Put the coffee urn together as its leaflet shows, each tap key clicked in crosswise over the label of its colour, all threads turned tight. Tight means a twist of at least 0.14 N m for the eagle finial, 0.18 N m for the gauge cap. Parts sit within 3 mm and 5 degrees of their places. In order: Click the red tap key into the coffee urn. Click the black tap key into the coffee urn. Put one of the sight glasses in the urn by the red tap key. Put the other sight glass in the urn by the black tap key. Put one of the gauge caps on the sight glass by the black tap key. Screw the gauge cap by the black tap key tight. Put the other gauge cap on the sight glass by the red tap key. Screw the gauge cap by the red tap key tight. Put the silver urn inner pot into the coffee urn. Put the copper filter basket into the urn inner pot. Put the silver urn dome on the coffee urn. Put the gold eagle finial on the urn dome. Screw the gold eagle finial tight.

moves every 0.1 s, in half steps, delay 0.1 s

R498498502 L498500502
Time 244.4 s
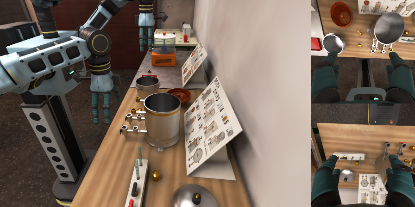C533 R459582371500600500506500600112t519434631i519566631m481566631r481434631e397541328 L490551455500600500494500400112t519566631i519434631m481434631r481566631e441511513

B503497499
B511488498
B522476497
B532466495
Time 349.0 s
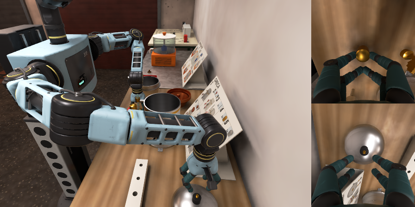C533 R533628332501600500400501493041t519471631i519528631m481529631r481471631e459552320 L473650460500600500600500490023t519519630i519480631m481495625r481505625e466560528

Lm500527480
Lr500473480
hold
L498484500500496500500
L498460500500488500500
L502426498500470500500
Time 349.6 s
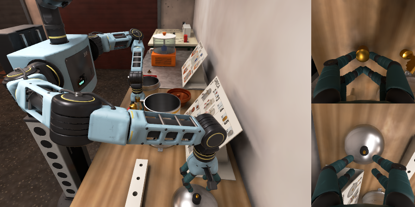C533 R533628332501600500400501493041t519471631i519528631m481529631r481471631e459552320 L473648461500600500600500492023t519518630i519480631m481495625r481505625e466559528

L507394495500448500500
L514368489500430500500
L525350481500416500500e490442504
L535346468500410500500e507432483
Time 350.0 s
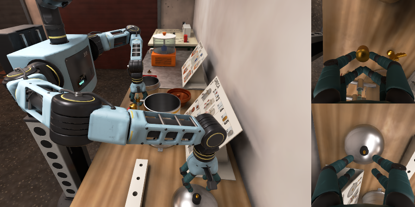C533 R533628332501600500400501493041t519471631i519528631m481529631r481471631e459552320 L475631459500600500598500522023t519518630i519480631m481495625r481505625e462554531

L544346452500406500500
L543356432500406500500
L535368411500408500500
L517390398500414500500
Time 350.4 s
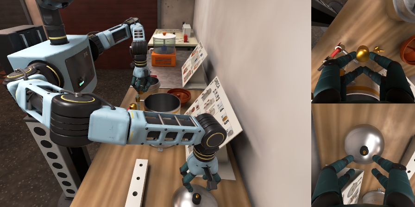C533 R533628332501600500400501493041t519471631i519528631m481529631r481471631e459553320 L482605451501600500572499569023t519518630i519480631m481495625r481505625e465543527

L496416397498426500500
L483448412498440500500
L477480437498454500500
L481500461498468500500
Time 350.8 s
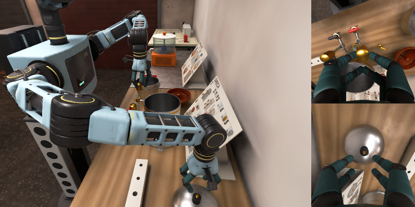C533 R533628331501600500400501493041t519471631i519528631m481529631r481471631e459553320 L482592435500600501538499593023t519518629i519480631m481495625r481505625e472533512

hold
L495504495
hold
Lt500470485i500546468
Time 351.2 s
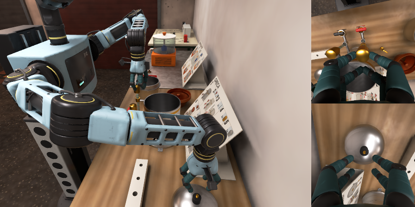C533 R533628332501600500400501493041t519471631i519528631m481529631r481471631e459553320 L481593431500600500528500596023t519518630i519480631m481495625r481505625e474531507

hold
L498502502498500500500
L499514506490500504500
L500530510483500507500
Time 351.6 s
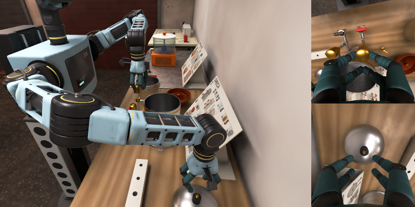C533 R533628332501600500400501493041t519471631i519528631m481529631r481471631e459553320 L481593431500600499528501596023t519518630i519480631m481495625r481505625e474532507

L500540514479500508500
L500540514479500506500e487532545
L500532510485500505500
L499522504
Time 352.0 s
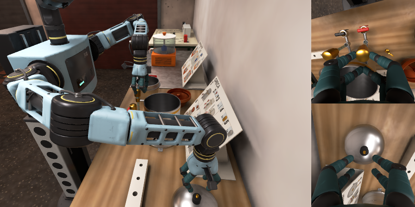C533 R533628332501600500400501493041t519471631i519528631m481529631r481471631e459553320 L481600433496599488527513595023t519518630i519480631m481495625r481505625e473537514

L497512496498500500500
L497504492504500497500
L496502490510500496500
L497502492517500495500
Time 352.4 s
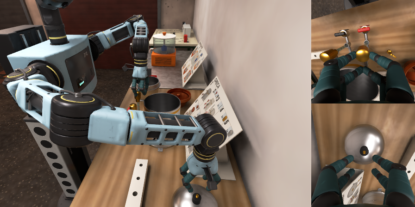C533 R533628332501600500400501493041t519471631i519528631m481529631r481471631e459553320 L481602432496599487527514595023t519518630i519480631m481495625r481505625e472538515

L495502495517500495500
L496502499515500495500
R498498500 L496502501
Li500546467
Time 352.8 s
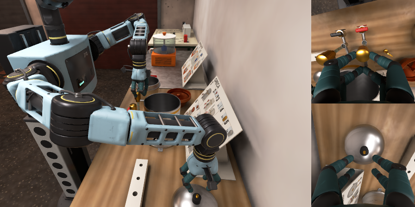C533 R533628332501600500400501493041t519471631i519528631m481529631r481471631e459553320 L481603432499600497528504596023t519519630i519480631m481495625r481505625e475536509

hold
hold
L498500498500520500500
L495500495500542500500
L492500491500574500500
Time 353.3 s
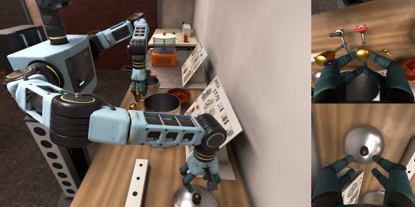C533 R533628331501600500400501493041t519471631i519528631m481529631r481471631e459553320 L481603432499600497530503595023t519518630i519480631m481495625r481505625e475536508

L490500488500598500500
L485500486500620500500
L482500487500632498500
L478500492500640498500e509512484
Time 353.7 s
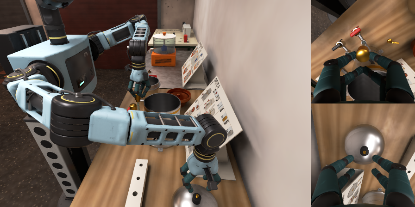C533 R533628332501600500400501493041t519471631i519528631m481529631r481471631e459553320 L480603429497600499573503569023t519519630i519480631m481495625r481505625e477538506

L477500494500644498500e508510486
L476500500500644500500
L476500504500644500500
L477500508500644500500
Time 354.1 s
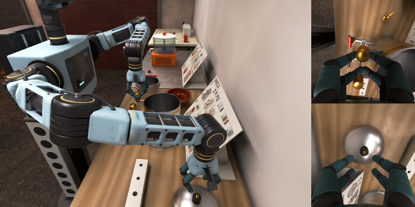C533 R533628331501600500400501493041t519471631i519528631m481529631r481471631e459553320 L476603428498600501600502493023t519519630i519480631m481495625r481505625e478540504

L478500512500644500500
L483500517500644500500
L485500519500644500500e498514514
L490500522500644500500e495510519
